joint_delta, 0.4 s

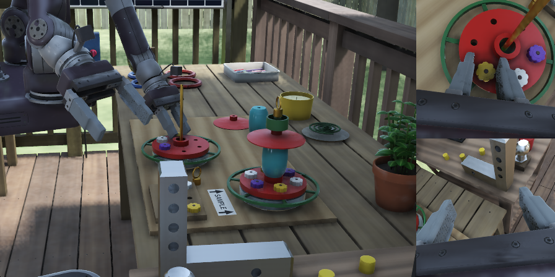R joints 101 -9 33 126 -57 -35 -148, 94 -591 261, 35 -76 -55, -92 -40 -3, 94. L joints -39 17 57 83 126 28 25, 374 -176 76, 22 -66 -72, -95 -31 0, 34. Torso joints 642. Camera -167 -1448 557, 42 84 -34, 90 -43 2

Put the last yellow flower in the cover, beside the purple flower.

R493499503501504501496500 L499495496506496498506500
